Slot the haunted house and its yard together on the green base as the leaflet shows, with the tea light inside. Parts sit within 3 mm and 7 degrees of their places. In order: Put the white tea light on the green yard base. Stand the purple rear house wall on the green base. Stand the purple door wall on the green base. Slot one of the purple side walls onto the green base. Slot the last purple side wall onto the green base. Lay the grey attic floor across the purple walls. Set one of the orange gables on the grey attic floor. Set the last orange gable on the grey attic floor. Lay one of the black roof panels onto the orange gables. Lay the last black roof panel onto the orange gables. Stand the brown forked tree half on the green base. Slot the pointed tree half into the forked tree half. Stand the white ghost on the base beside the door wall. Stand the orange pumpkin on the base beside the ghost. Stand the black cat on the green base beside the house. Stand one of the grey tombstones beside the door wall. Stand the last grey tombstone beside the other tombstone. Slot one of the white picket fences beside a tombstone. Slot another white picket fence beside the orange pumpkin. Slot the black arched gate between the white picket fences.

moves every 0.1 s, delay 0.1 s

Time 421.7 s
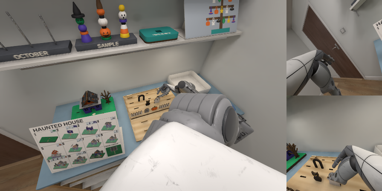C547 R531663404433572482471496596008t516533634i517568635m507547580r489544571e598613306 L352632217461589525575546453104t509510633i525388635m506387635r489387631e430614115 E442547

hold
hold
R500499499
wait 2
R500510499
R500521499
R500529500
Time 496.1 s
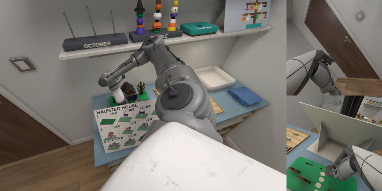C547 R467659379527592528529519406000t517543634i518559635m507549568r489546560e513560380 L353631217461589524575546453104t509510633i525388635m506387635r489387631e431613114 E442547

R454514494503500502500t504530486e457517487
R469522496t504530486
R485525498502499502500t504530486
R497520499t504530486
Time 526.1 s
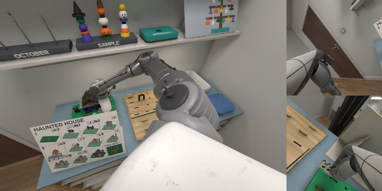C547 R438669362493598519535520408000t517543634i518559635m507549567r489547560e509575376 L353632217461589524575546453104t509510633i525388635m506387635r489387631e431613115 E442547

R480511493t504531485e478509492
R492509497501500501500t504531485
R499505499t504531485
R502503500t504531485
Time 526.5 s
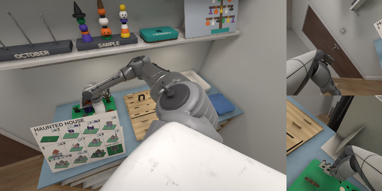C547 R430674360493598521534522409000t517543634i518559635m507549567r489547560e499579373 L353632217461589525575546453104t509510633i525388635m506387635r489387631e432613115 E442547

Rt504531485
Rt504531485
Rt504531485
Rt504531485
Rt504531485
Rt504531485
Rt504531485
R501500500t504531485
Rt504531485
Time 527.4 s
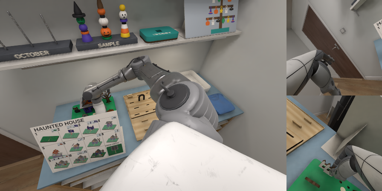C547 R431674360492597521534522409000t517543634i518559635m507549567r489547560e499580373 L353632217461589525575546453104t509510633i525388635m506387635r489387631e431614115 E442547

Rt504531485
R502499500t504531485
Rt504531485
R501499500t504531485
R499500500499501500500t504531485
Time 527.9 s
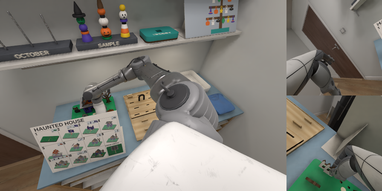C547 R431674360492597521534522409000t517543634i518559635m507549567r489547560e500580373 L353632217461589525575546453104t509510633i525388635m506387635r489387631e431614115 E442547

R498502500498502501500t504531485
R498504500498502501500t504531485
R500505499t504531485
R501505498t504531485
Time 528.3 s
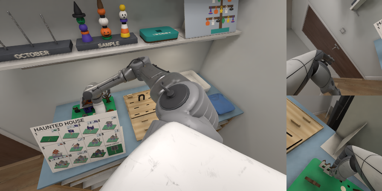C547 R430675360492598519532520408000t517543634i518559635m507549567r489547560e499581373 L353632217461589525575546453104t509510633i525388635m506387635r489387631e431614115 E442547

R502505497t504531485
R502503497t504531485
R503501496499500499500t504531485
R502500498495500498500t504531485
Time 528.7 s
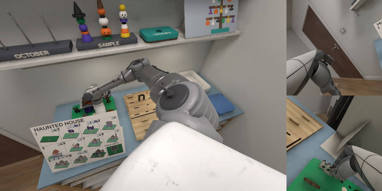C547 R430678359492598519532520407000t517543634i518559635m507549567r489547560e499582372 L353632217461589525575546453104t509510633i525388635m506387635r489387631e431614115 E442547

R500500502491500497500t504531485
R499500504488500496500t504531485
R499501505487500495500t504531485
R499502505489500495500t504531485
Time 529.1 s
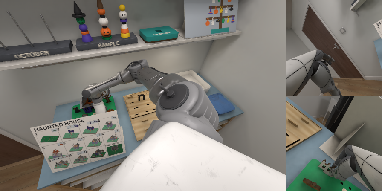C547 R430678360496600507532508406000t517543634i518559635m507549567r489547560e496584370 L353632217461589525575546453104t509510633i525388635m506387635r489387631e431614115 E442547

R499502505491500496500t504531485
R500501503494500498500t504531485
Rt504531485
Rt504531485
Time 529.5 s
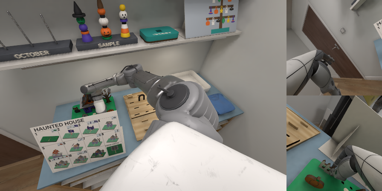C547 R430679361501600493533493406000t517543634i518559635m507549567r489547560e489588366 L353632217461589525575546453104t509510633i525388635m506387635r489387631e432614114 E442547

Rt504531485
Rt504531485
Rt504531485
Rt504531485
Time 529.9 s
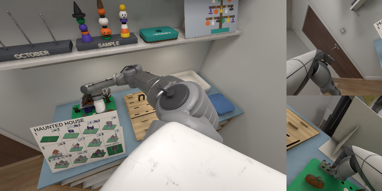C547 R429679361501600493533493406000t517543634i518559635m507549567r489547560e489588366 L353632217461589525575546453104t509510633i525388635m506387635r489387631e432613114 E442547

R500500501497500499500t504531485
R499500504493500496500t504531485
R499501504492500496500t504531485
R499502501t504531485
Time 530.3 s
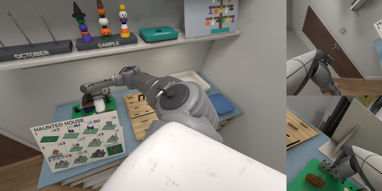C547 R429679362504599488532487406000t517543634i518559635m507549567r489547560e485589364 L353632217461589525575546453104t509510633i525388635m506387635r489387631e431614114 E442547

Rt504531485
R502500499t504531485
Rt504531485
Rt504531485
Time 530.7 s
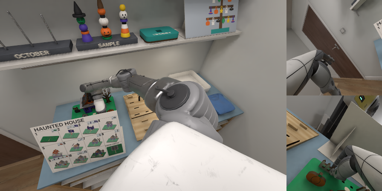C547 R429680362506599484532483407000t517544634i518559636m507549567r489547560e482591361 L353632217461589525575546453104t509510633i525388635m506387635r489387631e432613114 E442547

Rt504531485
R501499500t502516494i503484493
Rt500499500i500499500
R501498500i499500500
Rt500499500i499500500
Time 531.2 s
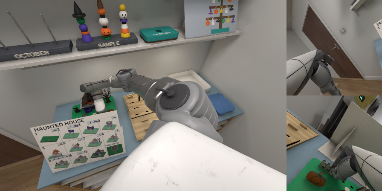C547 R429680362506599484532483407000t517543634i519560636m507549567r489547560e482591361 L353632217461589525575546453104t509510633i525388635m506387635r489387631e432614115 E442547

Ri500500499
Rt500500499i500501499
Rt499495499i499504499m500500501
R501497499t499491500i499508500m500500502r500498505
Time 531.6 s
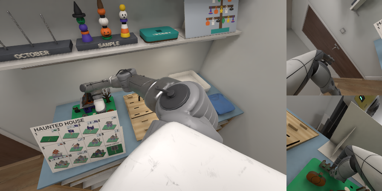C547 R429680362506599485532483407000t517541634i518562636m507549567r489547560e482591361 L353632217461589525575546453104t509510633i525388635m506387635r489387631e432613114 E442547

R501491499i499506500m500499507
R501481500t499496500m500497507r500499506
R503473502m500499507r500499506e508483512
R506468505t500501500i500499500m500500505r500499505
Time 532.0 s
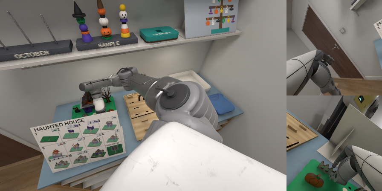C547 R429676362506599485532484407009t516533634i517569635m507547573r489545565e484589363 L353632217461589525575546453104t509510633i525388635m506387635r489387631e432613114 E442547

R514471510m499501504r500499504
R526478517500500501500r500499502
R536486522501500502500m500500502
R542492525502500503500e538487515
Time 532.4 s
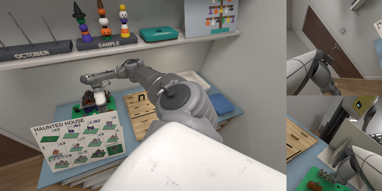C547 R435664367505599486532485407008t516534634i517568635m507547579r489544571e493581371 L353632217461589525575546453104t509510633i525388635m506387635r489387631e432614115 E442547

R545498526502500504500e537487513
R544501527502500504500
R544502526501500504500
R543502526502500504500
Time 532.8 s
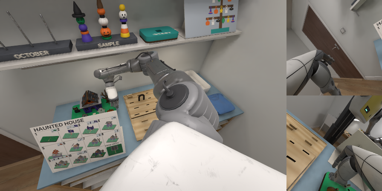C547 R452663378499599489533490406007t516534634i517568635m507547580r489543571e510575377 L353632217461589525575546453104t509510633i525388635m506387635r489387631e431613114 E442547

R540502523502500503500
R533501519501500503500
R523500513501500502500
hold
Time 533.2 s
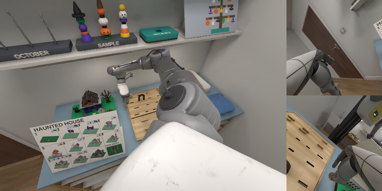C547 R468664388494599491533493406007t516534634i517568635m507547580r489543571e523572378 L353632217461589525575546453104t509510633i525388635m506387635r489387631e431613114 E442547

R502499500
R500499499500500500500
hold
hold
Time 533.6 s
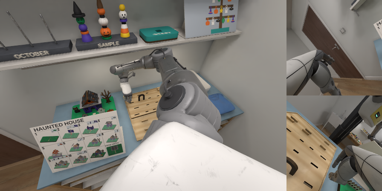C547 R471664390493599491533494406007t516534634i517568635m507547580r489543571e526572378 L353632217461589525575546453104t509510633i525388635m506387635r489387631e431613114 E442547

hold
R500499499e502513497
Re507523494
Re508527492
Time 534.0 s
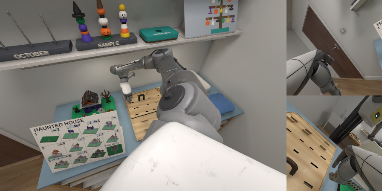C547 R471664390493599491534494406007t516534634i517568635m507547580r489543571e526574378 L353632217461589525575546453104t509510633i525388635m506387635r489387631e431614114 E442547

Re506527491
Re504528490
Re503529489
Re501529488
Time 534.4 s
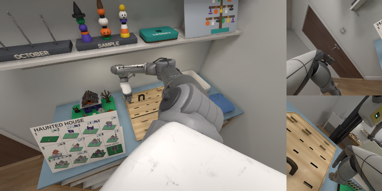C547 R471664390493599491533494406007t516534634i517568635m507547580r489543571e530585374 L353632217461589525575546453104t509510633i525388635m506387635r489387631e431614114 E442547

Re498529487
Re497523489
hold
hold
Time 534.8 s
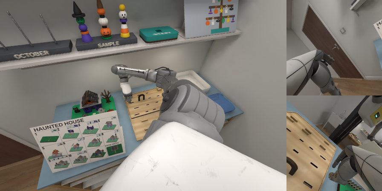C547 R471664390493599491533494406007t516534634i517568635m507547580r489543571e531596369 L353632217461589525575546453104t509510633i525388635m506387635r489387631e431613114 E442547

hold
R511500511501500501500e502490505
R522500523501500502500e507478509
R532495530501500504500e514474510
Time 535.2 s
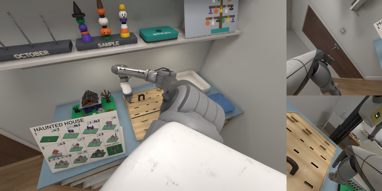C547 R472665392493599492533495406007t516534634i517568635m507547580r489543571e531595370 L353632217461589525575546453104t509510633i525388635m506387635r489387631e431613115 E442547

R539489532502500505500e520478507
R541483529502500505500e524481504
R537482523502500504500e521483503
R528491516501500502500
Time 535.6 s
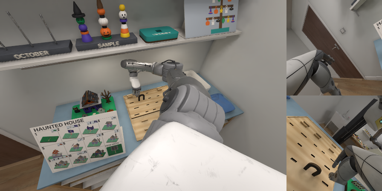C547 R487661405486599493534499406007t516534634i517568635m507547580r489543571e539585372 L353632217461589525575546453104t509510633i525388635m506387635r489387631e431614114 E442547

R517501510500500501500
R507506504
R502504500
R501502498
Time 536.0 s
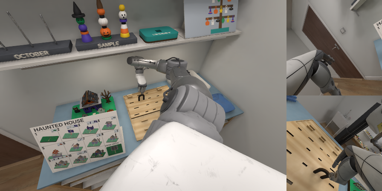C547 R495660410483598494534500406007t516534634i517568635m507547580r489543571e542583373 L352632217461589525575546453104t509510633i525388635m506387635r489387631e431614114 E442547

hold
hold
R500499499
hold
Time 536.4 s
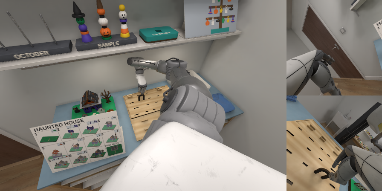C547 R495661410484598494534500406007t516534634i517568635m507547580r489543571e542584373 L353632217461589525575546453104t509510633i525388635m506387635r489387631e431614114 E442547

hold
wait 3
R500498498
hold
hold
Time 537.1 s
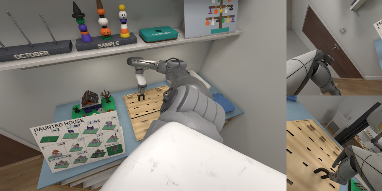C547 R495661410484599494534500406007t516534634i517568635m507547580r489543571e542584373 L353632217461589525575546453104t509510633i525388635m506387635r489387631e431614114 E442547

hold
R501507498
R501515498
R501518498
R500514499
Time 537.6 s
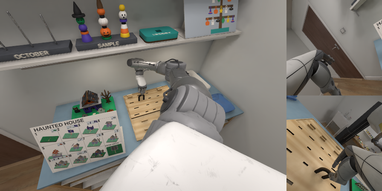C547 R495664410484598494534500406007t516534634i517568635m507547580r489543571e541586372 L353632217461589525575546453104t509510633i525388635m506387635r489387631e431614115 E442547

R501507499
hold
hold
hold
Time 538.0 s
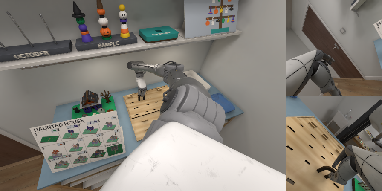C547 R495668410484598494534500406007t516534634i517568635m507547580r489543571e540588371 L353632217461589525575546453104t509510633i525388635m506387635r489387631e431614114 E442547

R500500499i500499500
Rt500503500i500496500
hold
Rt500503500i500495500
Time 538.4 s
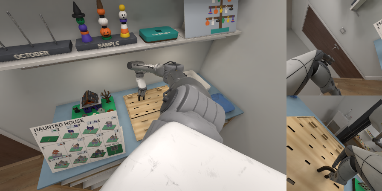C547 R495669410484599494534500406006t516534634i517567635m507547580r489543571e539588372 L353632217461589525575546453104t509510633i525388635m506387635r489387631e431614114 E442547

Rt501503500i501495500
Ri501495500
Rt501503500i501495500
Rt500503501i500495500
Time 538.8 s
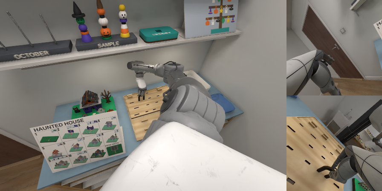C547 R495669410484599494534500406000t517538634i518561636m507547580r489543571e539588372 L353632217461589525575546453104t509510633i525388635m506387635r489387631e431614114 E442547

Rt500501500i500497500
R500498499t501510496i502489495m500500499r500500499
R500490499t502522491i504478489m500500497r500500497
R499482497t503531485i506471483m500500496
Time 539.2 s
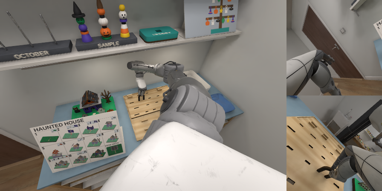C547 R495669410484599494534500406000t517539634i518557636m507547580r489543571e539588372 L353632217461589525575546453104t509510633i525388635m506387635r489387631e431614114 E442547

R495481490501501500500t503530486i505471484r500500497
R488485481502501501500t503530486m500500497r500500497
R479488470503500501500t503529487m500500497r500500497
R473488462504500502500t503529486m500500497r500500497
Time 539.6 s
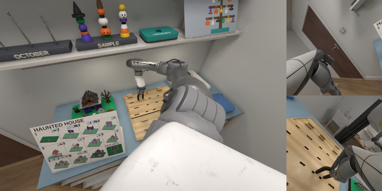C547 R492662406483599496533502406000t517541633i519556635m507547576r489543567e545585372 L353632217461589525575546453104t509510633i525388635m506387635r489387631e431614114 E442547

R469489457504500502500t503529486m500500497r500501497e510496499
R468489456504500502500t503529486m500500497r500501497
R467489456504500502500t503529487m500500497r500501497
R465489457505500503500t503529487m500500497
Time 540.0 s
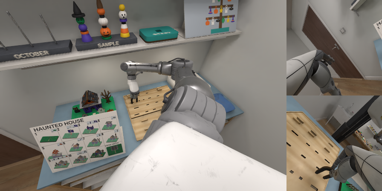C547 R480657390482598503533509406000t517541633i519556635m507547572r489544563e549583371 L352632217461589525575546453104t509510633i525388635m506387635r489387631e431613115 E442547

R462490460504500503500t503529486m500501498r500501498
R460491463503500502500t503529486m500501498
R457491467502500502500t503529486m500501499r500502499
R455491470502500501500t503529487m500501499
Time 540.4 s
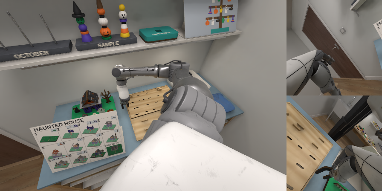C547 R463653373479597510533517407000t517541633i519556635m507548569r489545561e544586371 L352632217461589524575546453104t509510633i525388635m506387635r489387631e431614115 E442547

R453492474t503529487
R452492476500499501500t503529487
R451492479t503529486
R450493481500499501500t503529486
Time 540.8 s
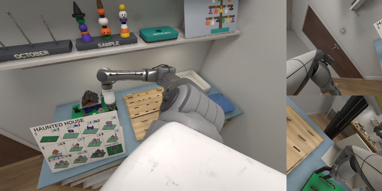C547 R443650362479597512533518407000t517541633i519556635m507549568r489547560e528592371 L353632217461589524575546453104t509510633i525388635m506387635r489387631e431613115 E442547

R450497482501499501500t503529486
R451501483t503529487
R456511485t503529487
R463521487501499501500t503529487
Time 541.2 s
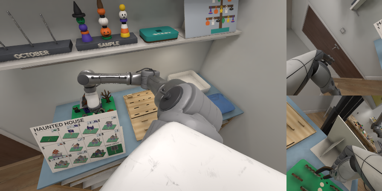C547 R422649355478597512534519408000t517541633i519556635m507549568r489547560e506596368 L353632217461589524575546453104t509510633i525388635m506387635r489387631e431613115 E442547

R477528492t503529486
R490529496t503529486
R499520499t503529486
R502510500t503529487
